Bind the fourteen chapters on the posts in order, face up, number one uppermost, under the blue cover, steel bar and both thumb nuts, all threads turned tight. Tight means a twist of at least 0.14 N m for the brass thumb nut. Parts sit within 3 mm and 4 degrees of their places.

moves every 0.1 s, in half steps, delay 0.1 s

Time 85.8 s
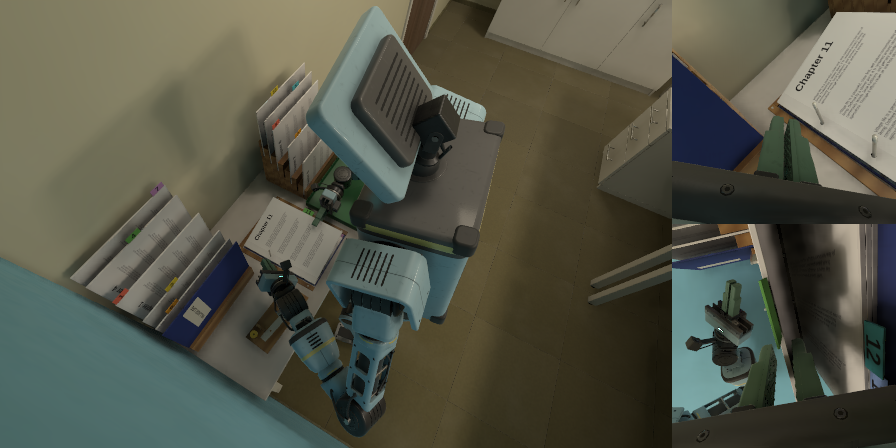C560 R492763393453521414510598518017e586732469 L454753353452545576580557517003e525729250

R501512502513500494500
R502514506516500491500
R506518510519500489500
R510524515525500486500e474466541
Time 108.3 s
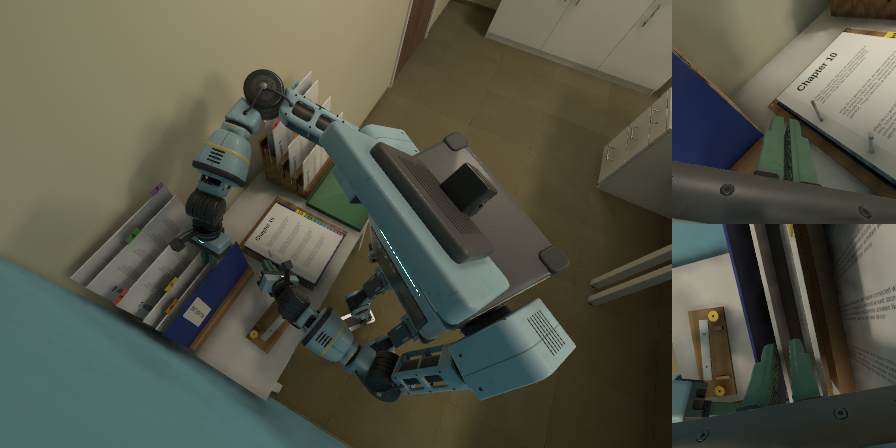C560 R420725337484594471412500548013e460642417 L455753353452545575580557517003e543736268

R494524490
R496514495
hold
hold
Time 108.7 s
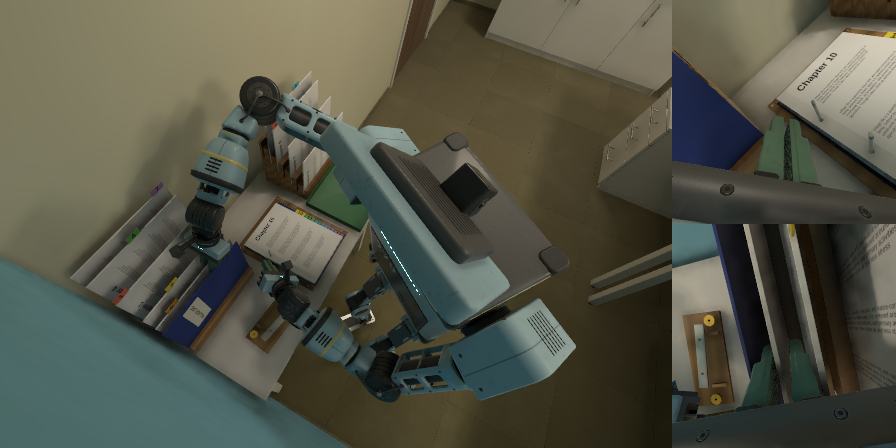C560 R419728336484594470412500548013e459644415 L455753353452545575580557517003e543736268

R500500500500500500487
hold
hold
hold
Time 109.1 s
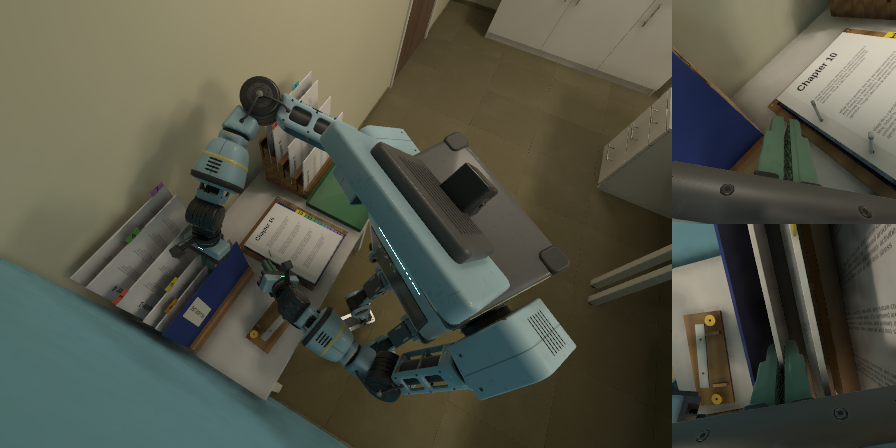C560 R419728335484594470412500548004e459644415 L455753353452545575580557517003e543736268

hold
hold
R498484501
R498468501
R499456498
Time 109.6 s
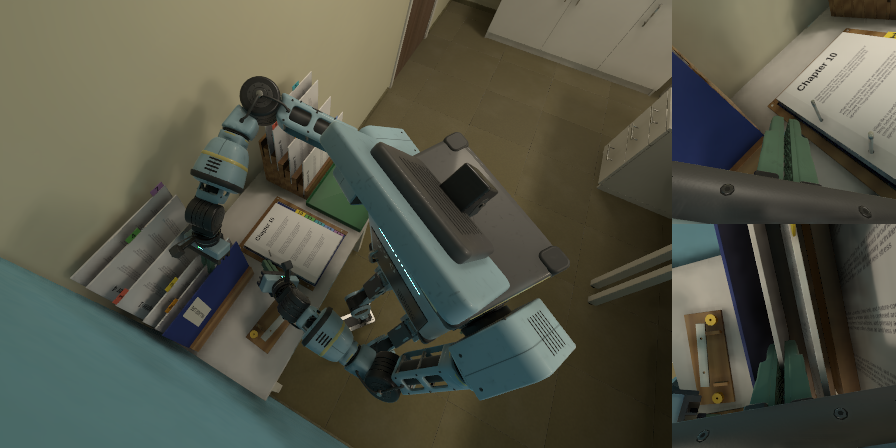C560 R419727336484594470412500548004e459644415 L455753353452545575580557517003e543736268

R500452500
R500440500
R498430501497502503500
R501430507496502501500
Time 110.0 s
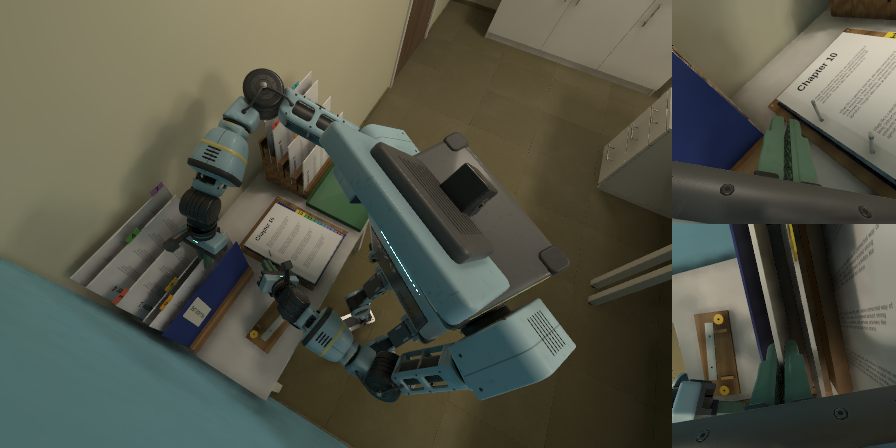C560 R419714335484594471412500548004e462638418 L455753353452545575580557517003e543735267

R502432517492500499500
R506428537483500499500
R510422560475500495500
R511422577468500493500
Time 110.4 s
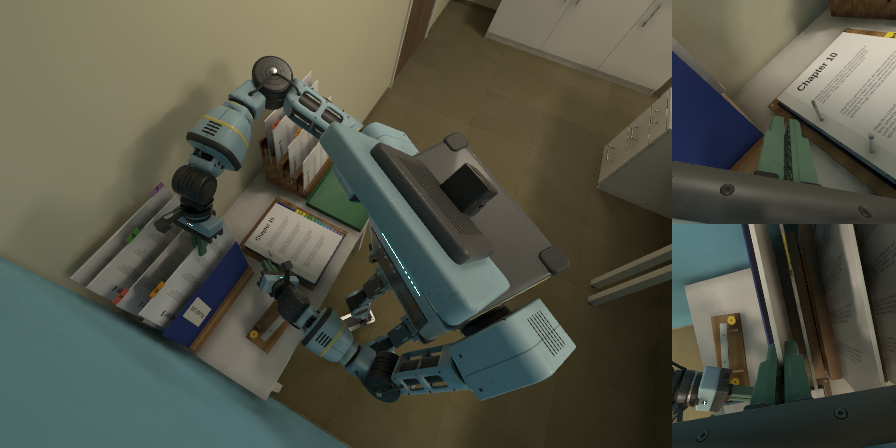C560 R420699341485591462412506548004e469638431 L455753353452545575580557517003e543736267

R510424586464500492500
R511428593461502491500
R510438594459504493500
R513454589458508494500
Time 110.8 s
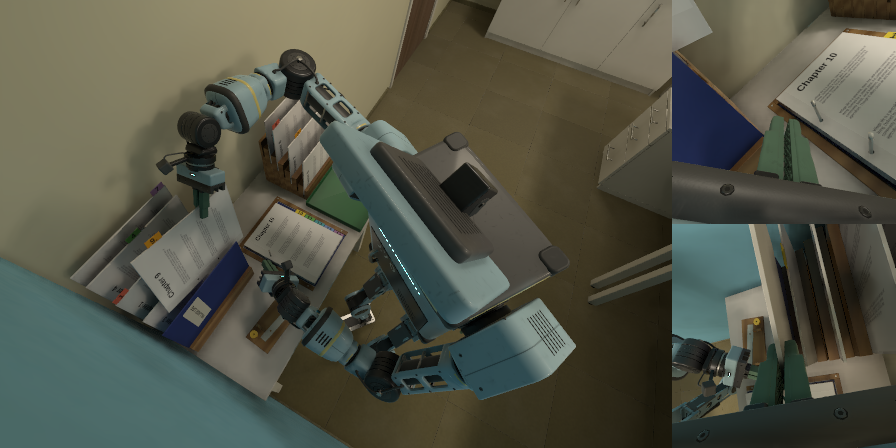C560 R422682361490578438414524544004e483653452 L455753353452545575580557517003e543736267

R519472581458510494500
R528492566461514494500
R537510552459516493500
R549526542458520491500e593606528
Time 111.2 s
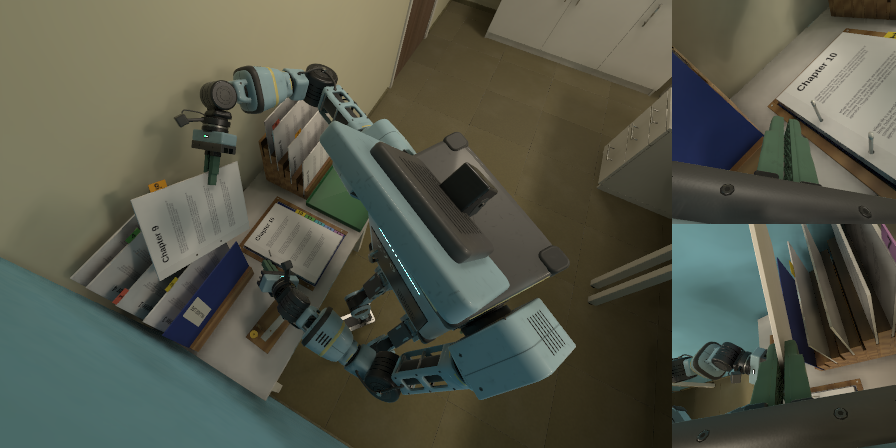C560 R427678377486556418419541542004e500674462 L455753353452545575580557517003e543736268

R558538534458522491500e612608520
R567550529460524490500e626610505
R572556523461526489500e634606488
R578564520464526486500e651596473
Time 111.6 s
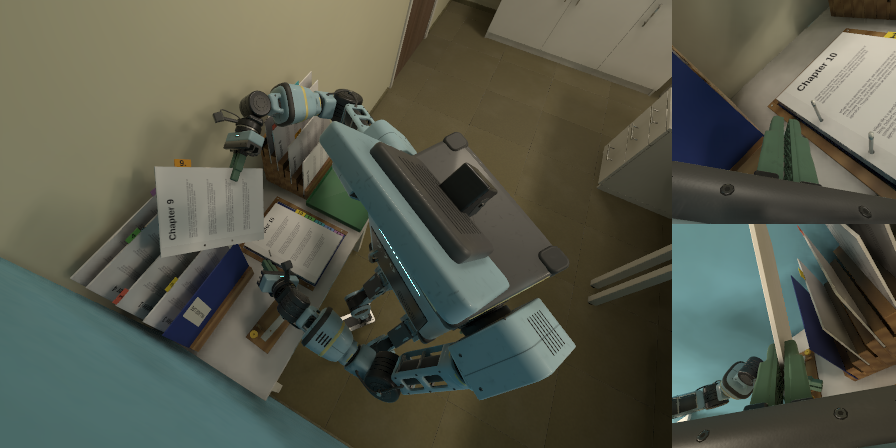C560 R441687384473530408430559540004e527698463 L455753353452545575580557517003e543736267

R584568521466526485500e661584454
R586572524467528483500e662568434
R584574528469528482500e662554416
R584574531467528480500e652534404
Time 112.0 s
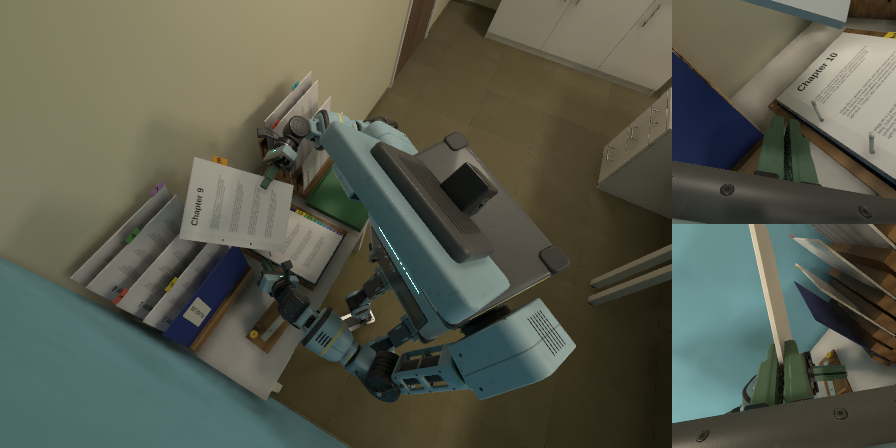C560 R459702389456511411446576536004e562713449 L455753353452545575580557517003e543735267

R581576530469528479500 Le496500495
R577582526472528474500
R572580517474524472500
R566592509475524468500
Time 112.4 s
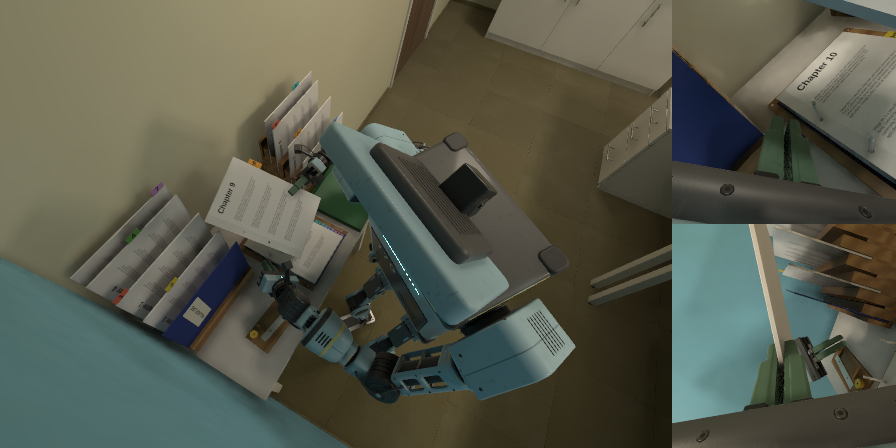C560 R476719395438501421468591527004e589714427 L455752353452545575580557517003e543735267

R559592502477522467500
R553594491480520467500
R545596485481516469500e529488454
R529584488486510478500
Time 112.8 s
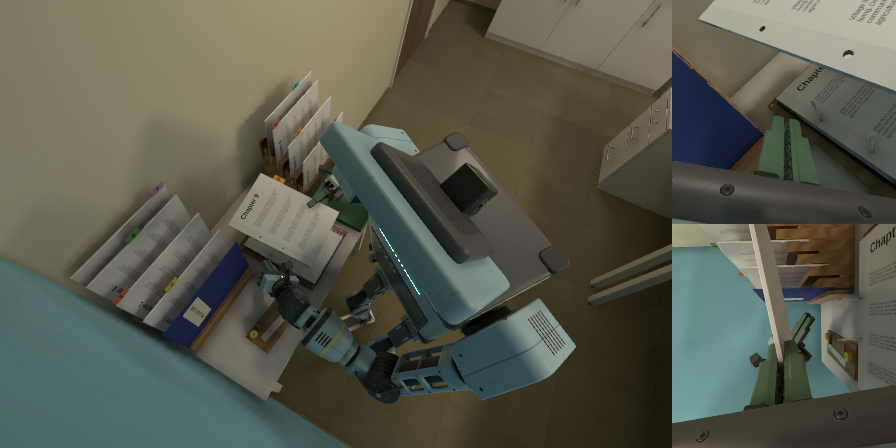C560 R489740395426506433496599513004e600710412 L455753353452545575580557517003e543735267

R516568494494504490500
R506550498499502496500
R502534499
R499516498
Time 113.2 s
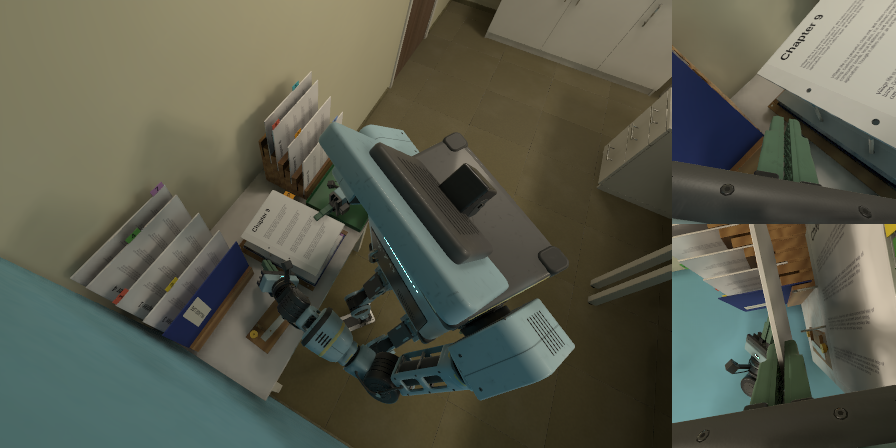C560 R492754393425510435505599509004e599713409 L455753353452545575580557517003e543735267

hold
R500500500498500501500
hold
hold
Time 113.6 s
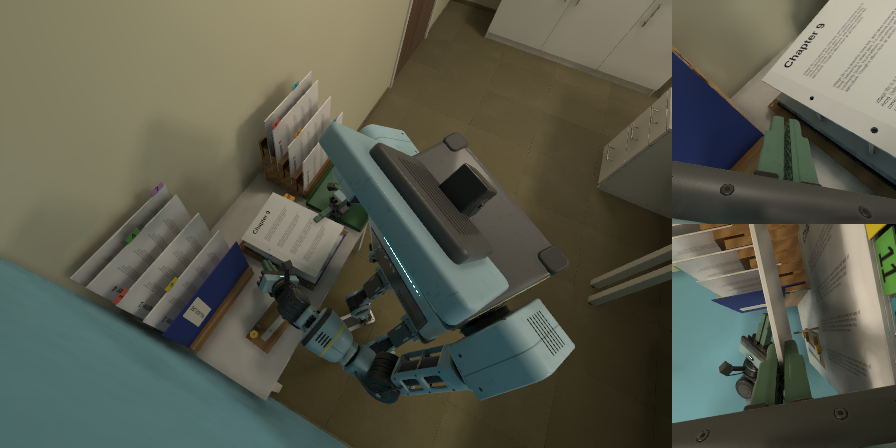C560 R492756393425510435505599509004e599714409 L455753353452545575580557517003e543736267

R500500500500502503500
R500500500500504503500
hold
hold
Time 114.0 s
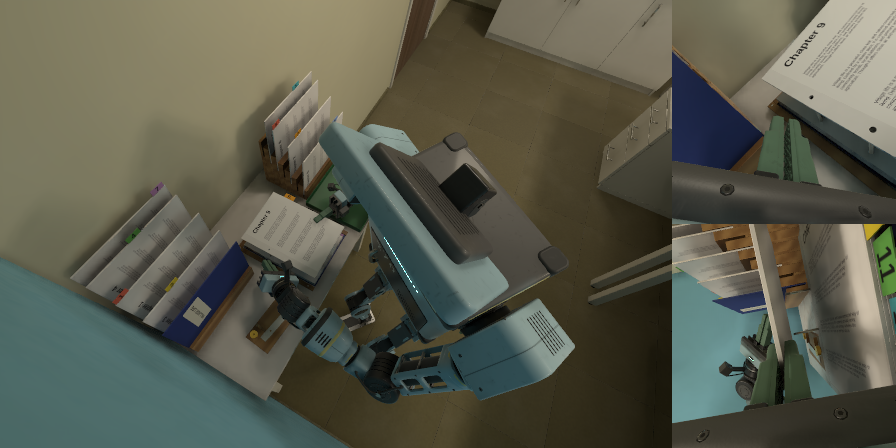C560 R492756393423509436505599509004e599714408 L455753353452545575580557517003e543736267

R499502498498502501500
hold
R499500498498502501500
R500500500
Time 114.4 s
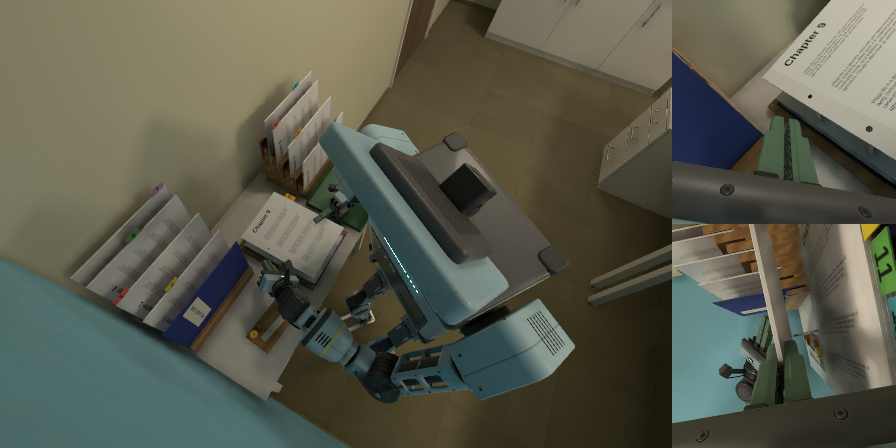C560 R492756393423509437505600509004e599714407 L455753353452545575580557517003e543736267

hold
hold
hold
R500498500498498501500
hold
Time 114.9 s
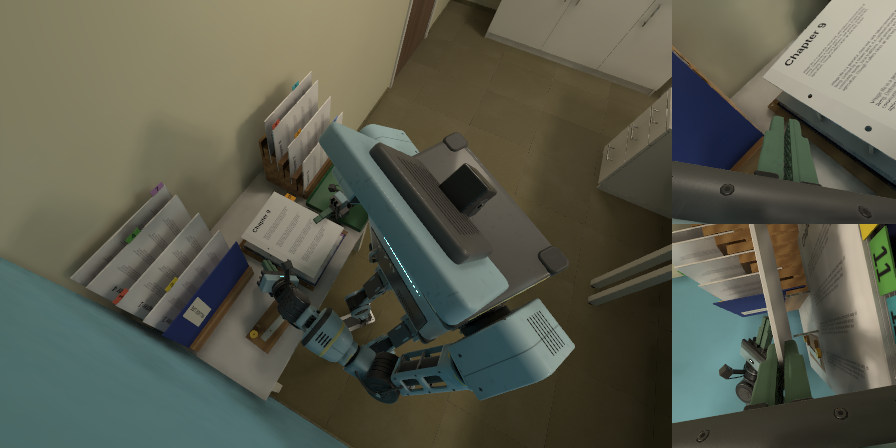C560 R492756393423509437505600508004e599714407 L455753353452545575580557517003e543736267

hold
hold
R503502500
R503506500
R502508499
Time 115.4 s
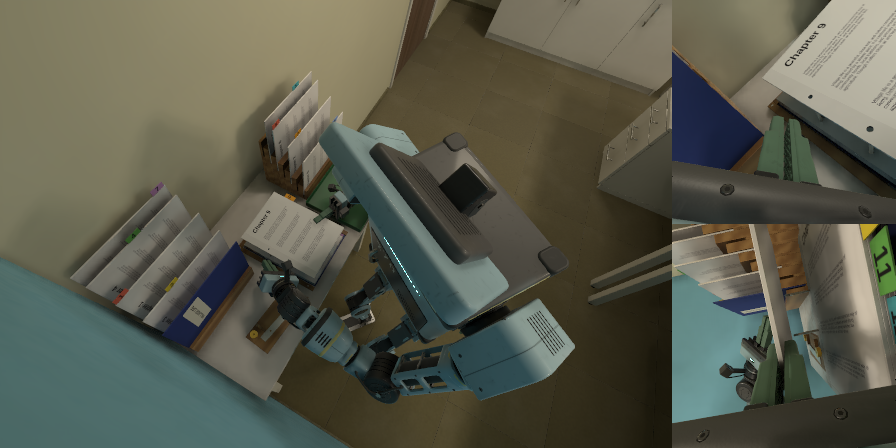C560 R492757393423509437505600508004e599714407 L455753353452545575580557517003e543736267

R502508499
R500510500500498500500
R500512500502498499500
hold
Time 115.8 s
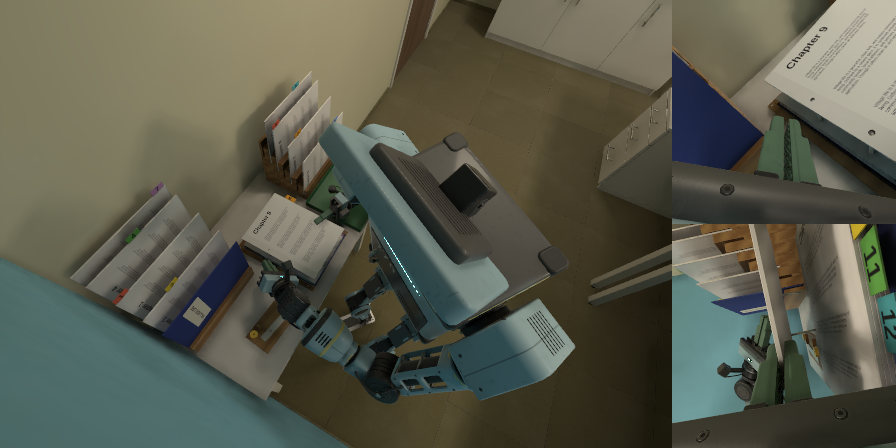C560 R492759393423509436505600508004e598716407 L455753353452545575580557517003e543736267

hold
hold
R500504497506500498500
R499508496513500494500
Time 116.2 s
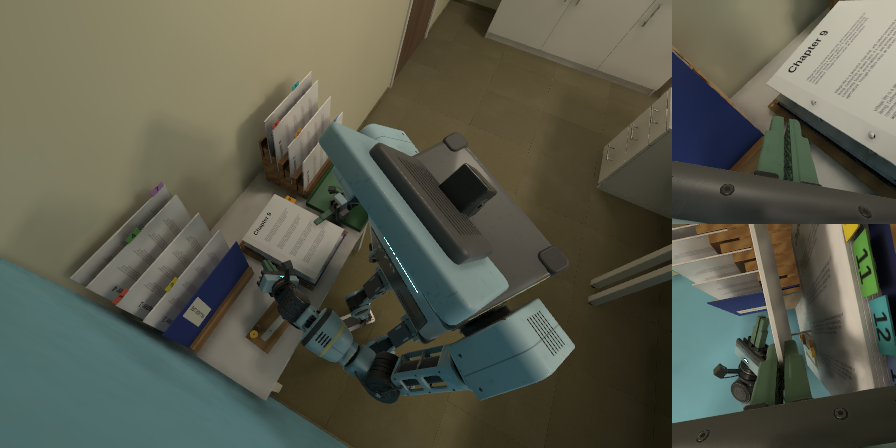C560 R492760393423511437506599511004e598715407 L455753353452545575580557517003e543736267

R497506497513498494500
R499504498509500495513
hold
R500500500
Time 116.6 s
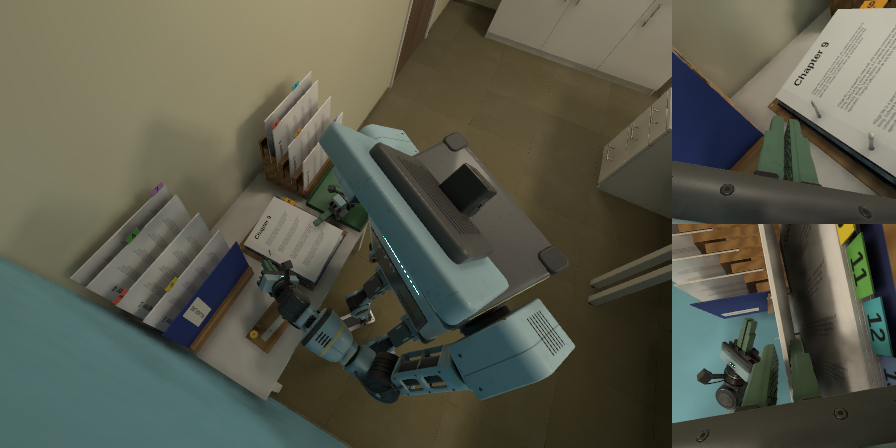C560 R492761392424519438510598518017e599713409 L455753353452545575580557517003e543736267

hold
hold
hold
R501504502507500496500 L507500484
R503510503513500494500 L517502464501496502500
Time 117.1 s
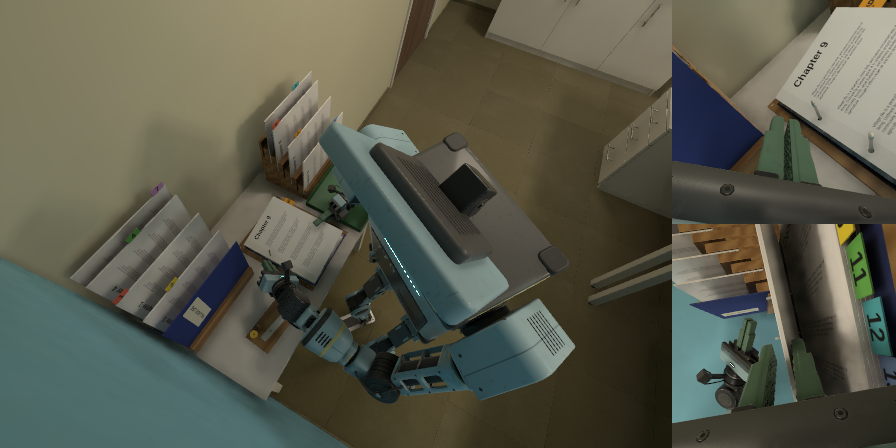C560 R492761392424520438510598518017e599713409 L455753353452545575580557517003e544736266

R505514506516500491500 L527504440501490502500
R506516510518500487500 L536504422501486502500
R510520518522500486500 L543504405504480502500
R514522525527500485500e504466541 L546506394505474503500e598524445
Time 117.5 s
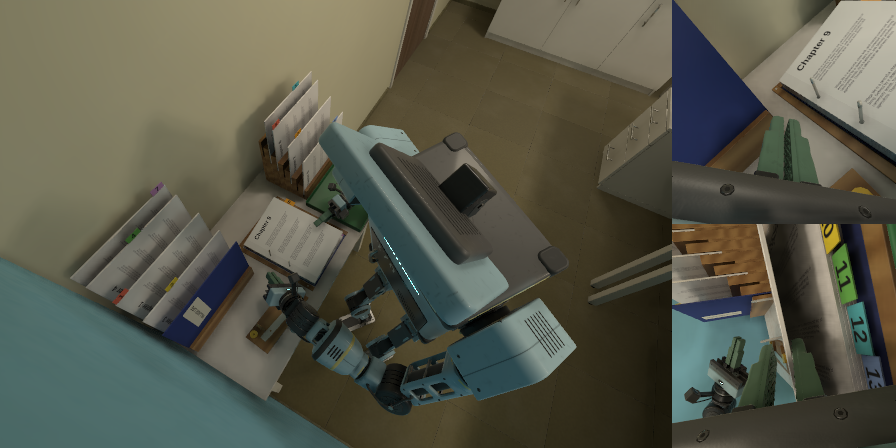C560 R493765394426534442518593531017e601709414 L461753338445544571578558525003e558742256

R516520528525500486500 L548506387503472503500e605518450
R516516528521500487500 L548504387503470503500e605512460
R518500530512500492500 L551504388503470500500
R518482530 L553502386503470500500
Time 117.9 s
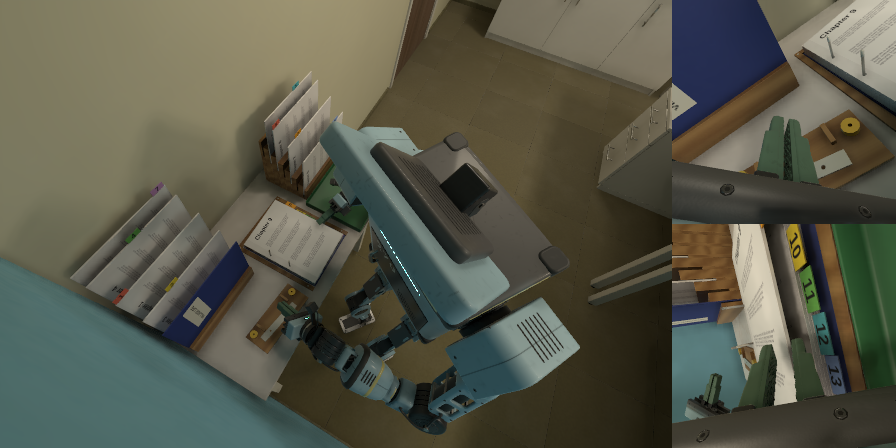C560 R496769400430550449527584546017e602701421 L472754313430541558569558543003e581744246

R511468519500494500500e511482498 L551500385500468500500
R501460504498488501500e505496496 L551500385500468500500
R481456487496480501500e488516508 L553500386502468499500
R463454469494470502500e465530536 L556500387500468497500
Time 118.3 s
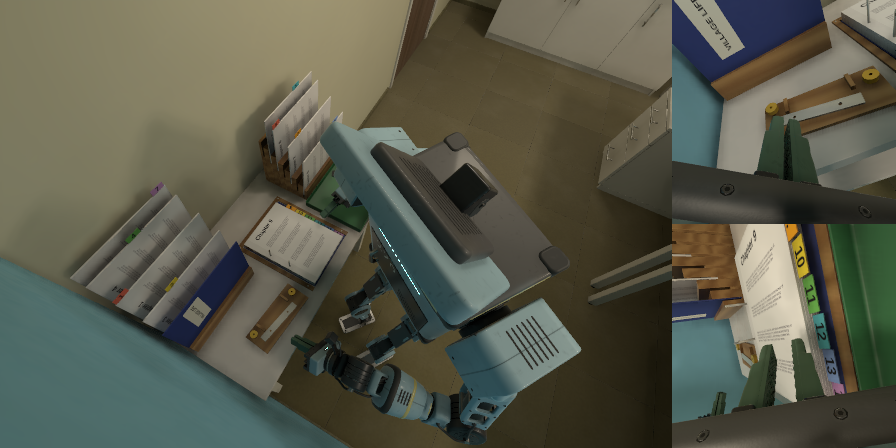C560 R498761403434550444524585548017e602701421 L484754288418541541558558558003e603742241

R450458448493462501500 L556498387499468496500
R444466429494456500500 L554496388497470497500
R451480415497452497500 L551502396497474497500e569468485
R462490403500452494500 L544500410499480498500
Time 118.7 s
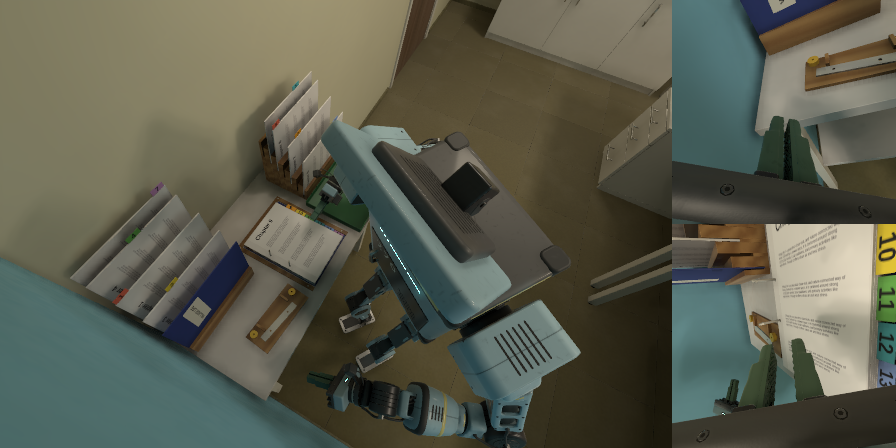C560 R487753390454547425509587549017e584708439 L496753263412543521545557569003e621734238

R474496399503452492500 L534498432500486497500
R482496399505454490500 L522498455
R493492406508454488500 L509502479500496500500
R503486411512454487500 L502502493
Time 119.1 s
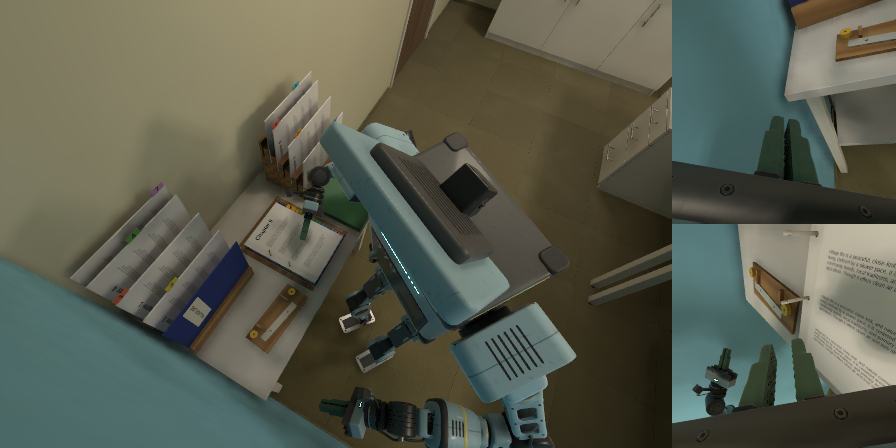C560 R482752368487552415496585552017e554716451 L502753250412545514540557572003e627729235

R509478421514460488500
R512472431513466491500
R512470453510474494500
R508472472506484498500
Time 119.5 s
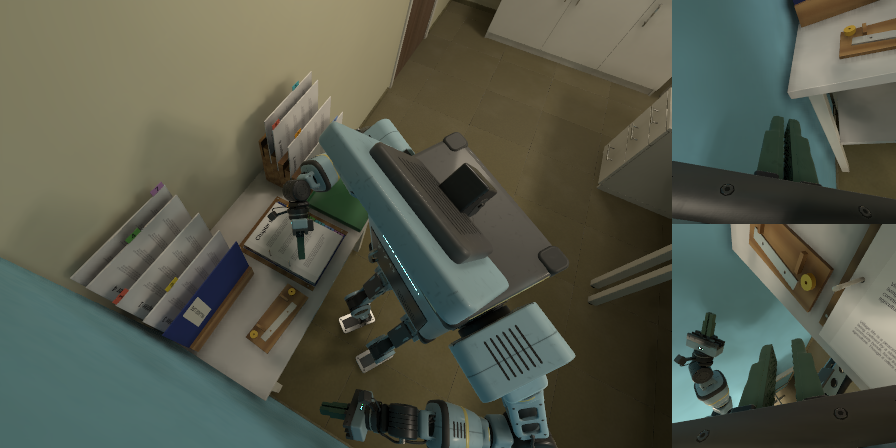C560 R484747352515560422486580559017e526717452 L502753250411545513539557572003e627730236

R505482488
Re499506493
R502500499499500498500
hold
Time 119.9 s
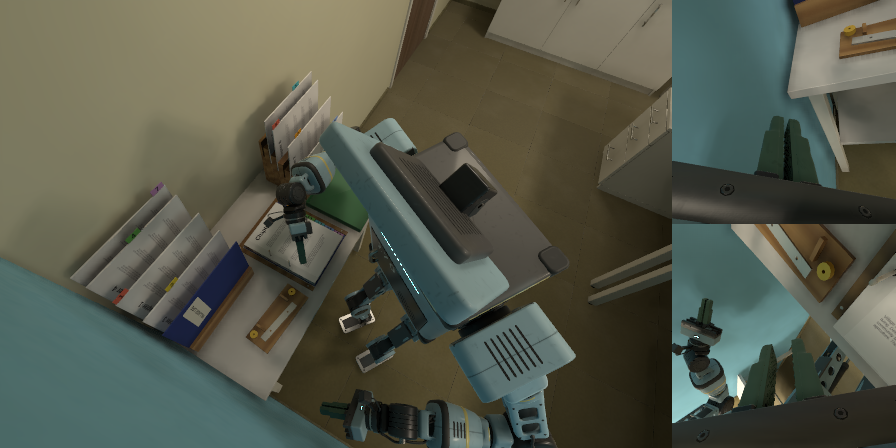C560 R485744350519561423484579559017e523718451 L502753250411545513539557572003e627730236

B500500499
B500499494
B501496485
B502494474
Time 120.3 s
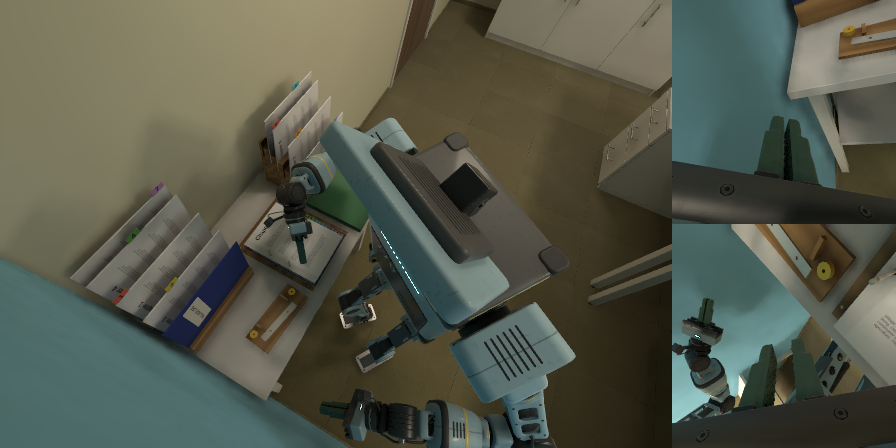C560 R485744351518561423485579559017e525718452 L501753251412545514540557572003e625730235

B502492464
B502490454
B502488446
B502486438
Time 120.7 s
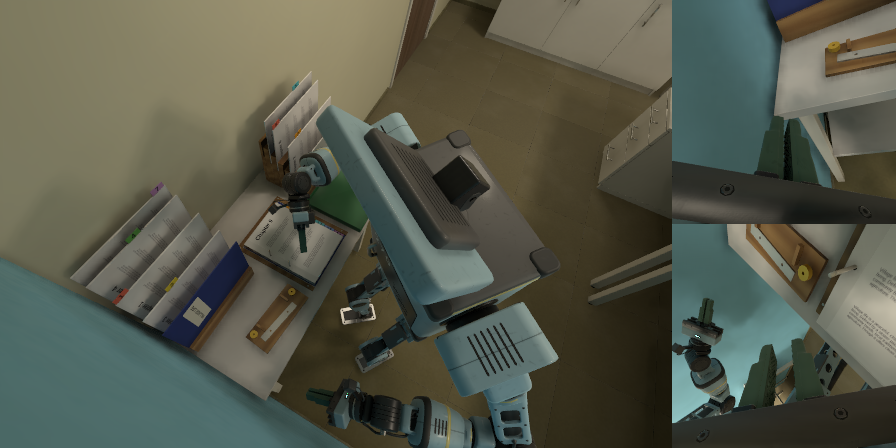C560 R485744361511561422491579560017e534718458 L491753260413545523547557568003e614730232

B503485432
B503484427
B503483424
B503483423
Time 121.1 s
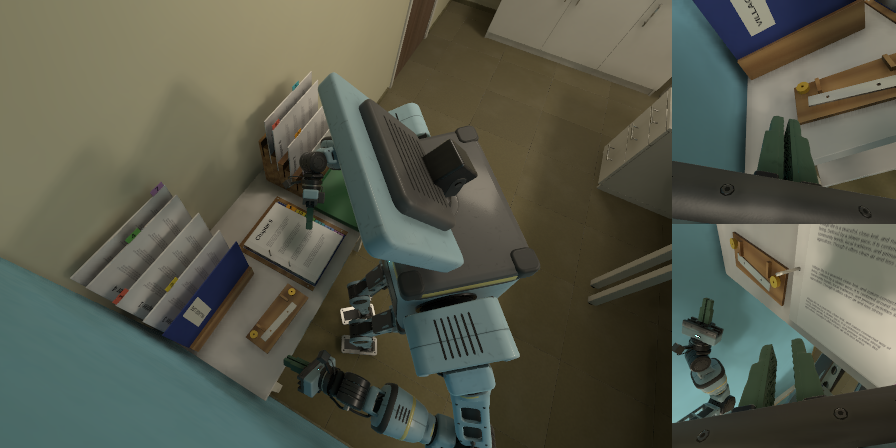C560 R490744386492561421506579561017e564718469 L472753286421545542561557555003e581730231

B503483423
B503483424
B502483426
B502484430
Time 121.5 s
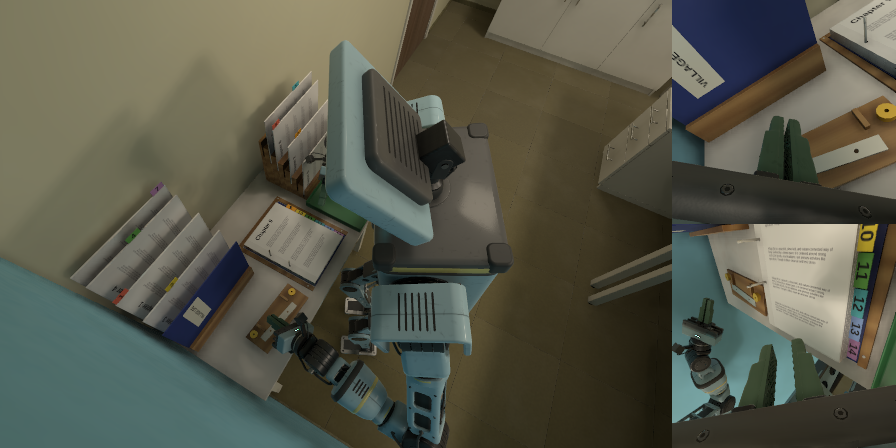C560 R500744409474561425520579558017e592718472 L460753316433545560573557539003e553730236

B503486436
B503488443
R499500498502500499500 B502489451
B501491461
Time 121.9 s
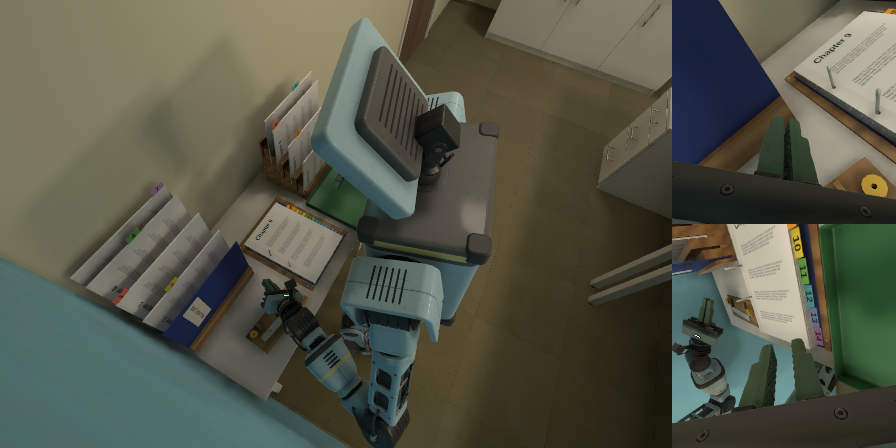C560 R513744425460561432531579553017e613718470 L456753342446545571579557524003e533730245

B501494471
B501496481
B501498491
hold
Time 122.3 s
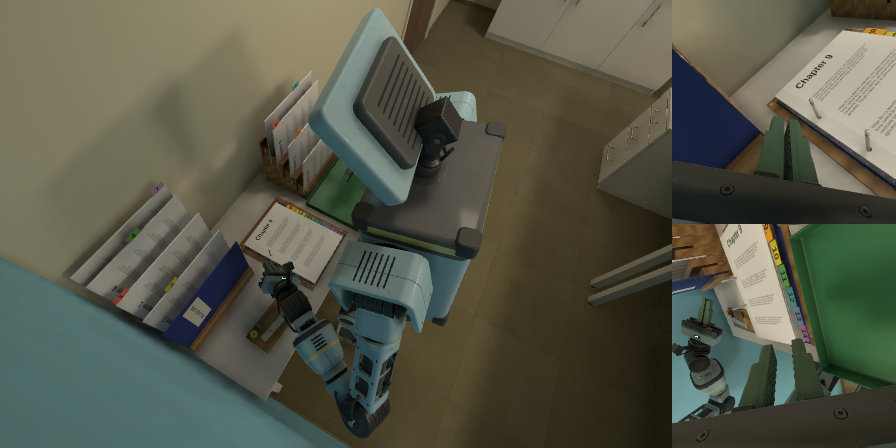C560 R519744431455562435535579551017e621718469 L455753353452545575580557518003e526730249

hold
hold
hold
hold
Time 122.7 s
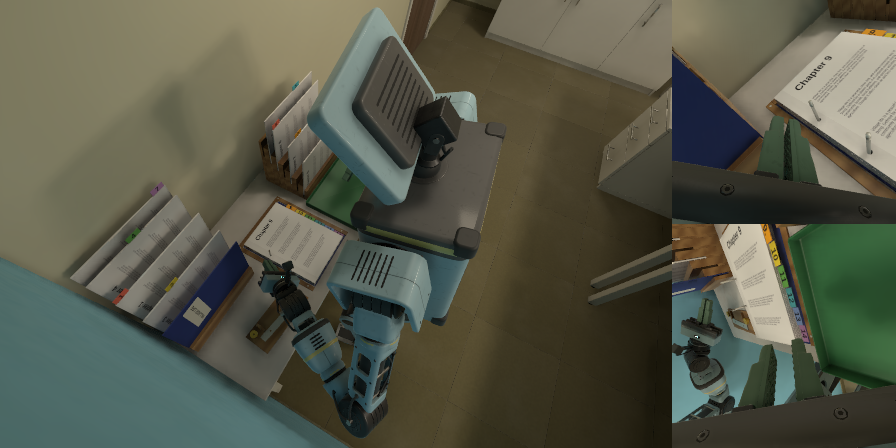C560 R519744431455562435535579551017e621718469 L455753353452545575580557518003e526730249

R492488509503496500500
R484474519505492503500
R471462530512484505500
R459454541519476507500
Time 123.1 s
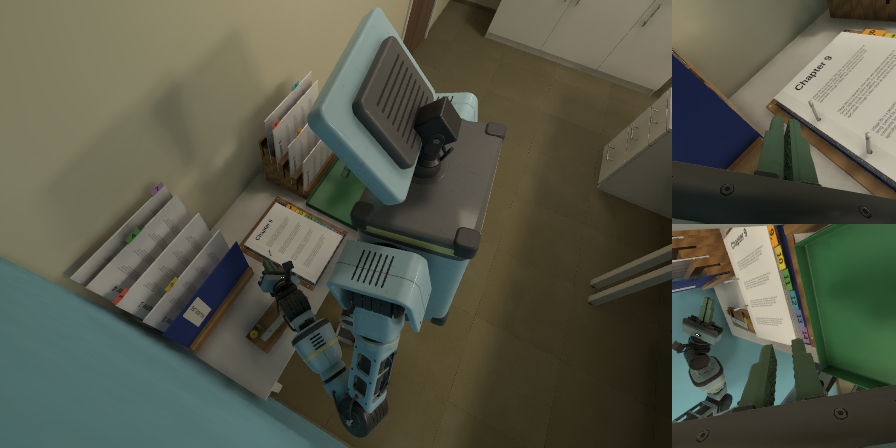C560 R517740434457563435531578555017e618717472 L455753353452545575580557518003e526730249

R451446547523470509500
R449444549526466509500
R449444549528464511500
R451446550529464509500e401482532
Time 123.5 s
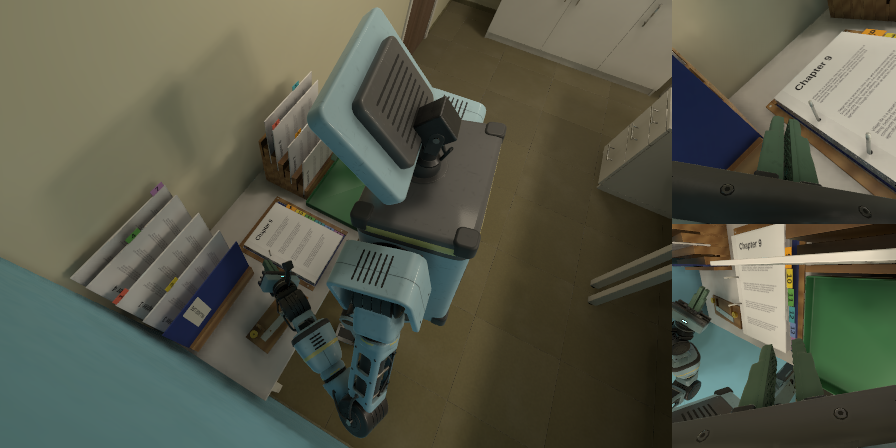C560 R505727446469574440508565576017e595710487 L455753353452545575580557518003e526730249

R452446549529464509500
R454446548529464509500
R457444548529464509500
R458446549529464507500e422446520
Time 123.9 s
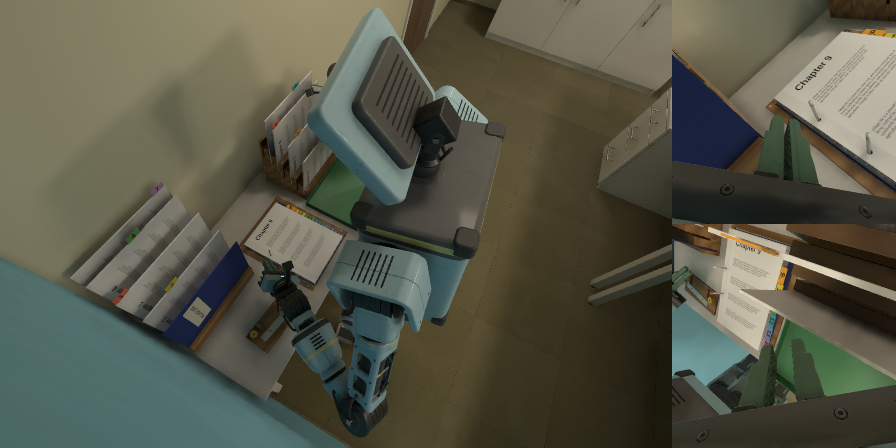C560 R496717456478583449485549586017e579706491 L455753353452545575580557518003e526730249

R461448549529464507500e436430523
R463448553531464508500e446426520
R467452554529464507500e453430516
R471450559528464508500e462430511
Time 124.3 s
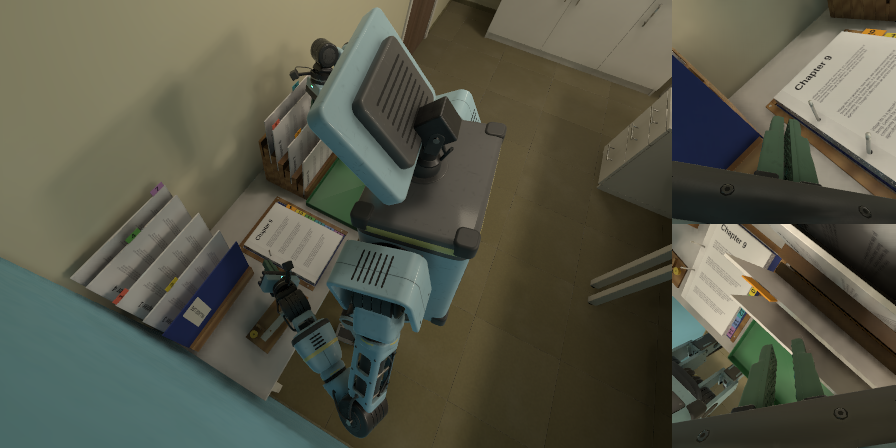C560 R487704469487593466456525586017e562689496 L455753353452545575580557518003e526730249

R477452562526462506500e471432509
R484448564528462505500e478430508
R491450566528462502500e487430506
R496446569527462501500e493428504
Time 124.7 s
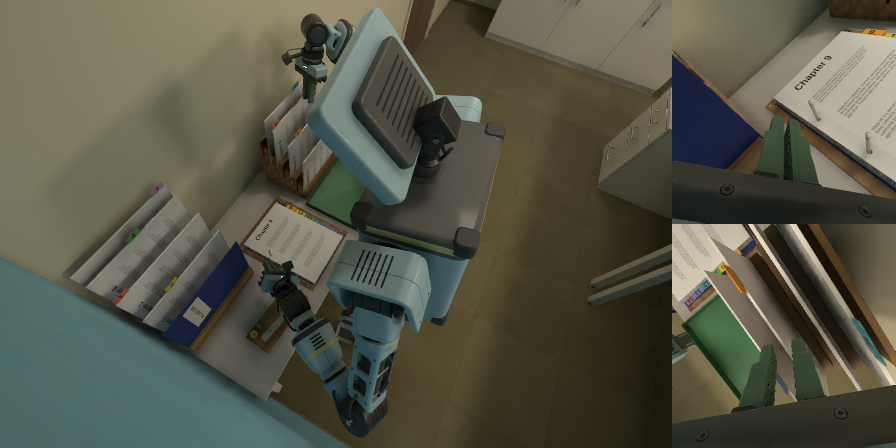C560 R484694483492598483432507573017e557674498 L455753353452545575580557518003e526730249

R500450568524464500500e497432503
R505462564521466497500e501444502
R506478553517472496500e506460500
R504496539513480497500e508474501
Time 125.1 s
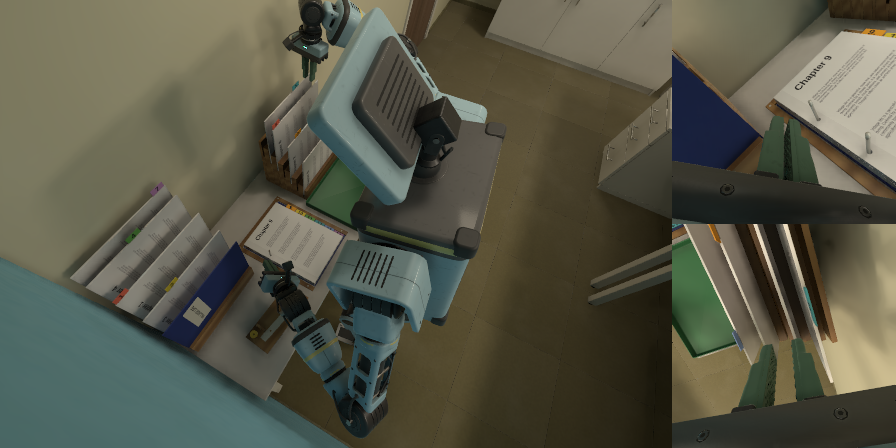C560 R485685497497600497416499553017e557661498 L455753353452545575580557518003e526730249

R501516523509488498500e513486502
R501526510e515492503
R501520504501498502500
hold
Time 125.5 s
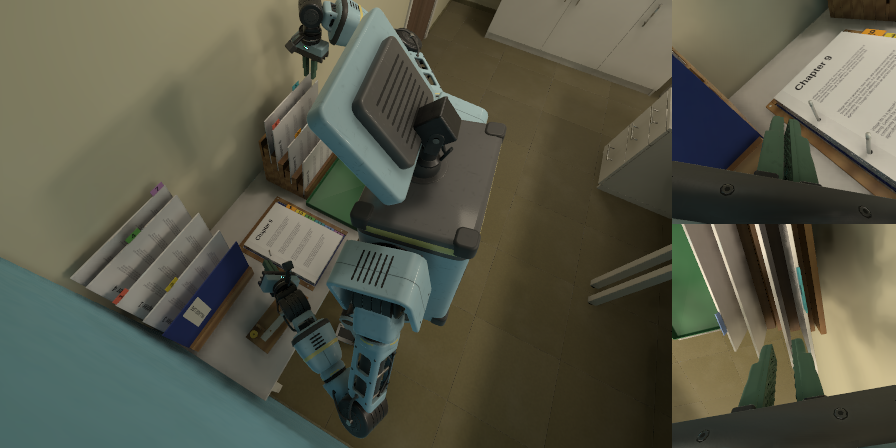C560 R485689500497600501413497548017e559659499 L455753353452544575580557518003e526729249

hold
hold
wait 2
R496512493502500499497
R491526484
